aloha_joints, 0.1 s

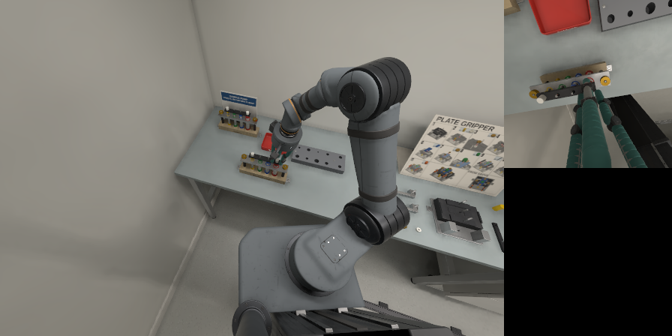R joints 59 -85 29 114 -7 34 6, 475 33 155, 10 6 -99, 18 -98 -5, 29. Torso joints 855. Camera 9 166 825, 54 -2 -84, -5 -100 0
[1.024, -1.477, 0.512, 1.994, -0.123, 0.601, 0.101, 0.22, 0.855]

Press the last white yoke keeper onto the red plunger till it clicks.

[1.025, -1.478, 0.512, 1.996, -0.121, 0.599, 0.099, 0.23, 0.855]
